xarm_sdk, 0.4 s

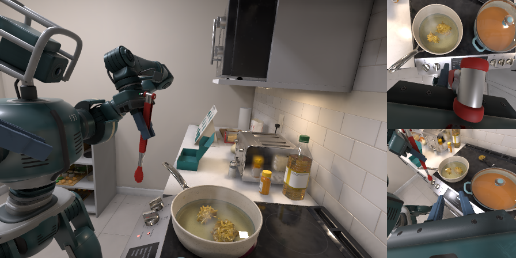R 401 -213 369, 30 73 -61, 93 -37 1, 36. L 392 71 318, 43 1 -90, 4 -100 1, 13. Base. Camera 691 -378 470, -34 91 -24, 93 36 6
right.set_servo_cartesian([401.5, -213.4, 369.1, 179.1, -52.2, 68.9])
right.set_gripper_position(275)
left.set_servo_cartesian([392.3, 71.5, 318.0, 179.6, -25.4, 2.2])
left.set_gripper_position(102)
base.move(0.0, 0.0, 0.0)

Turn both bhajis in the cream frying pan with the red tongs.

right.set_servo_cartesian([401.4, -213.4, 369.1, 179.1, -52.2, 68.9])
left.set_servo_cartesian([392.4, 71.7, 318.6, 179.6, -25.4, 2.2])
left.set_gripper_position(65)
base.move(0.0, 0.1, 0.0)
